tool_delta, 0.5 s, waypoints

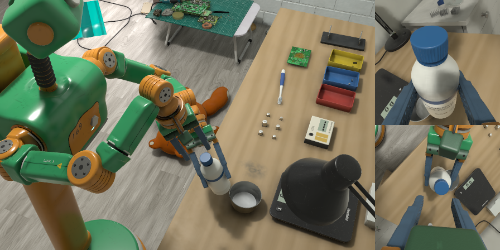R 12 772 642, 35 93 10, 89 -36 28, 44. L 66 904 654, 36 51 -78, -92 33 -21, 53. Camera 1028, -1 73 68, 100 1 0

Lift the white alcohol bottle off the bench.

R498501506502497516500 L506505504499501502495
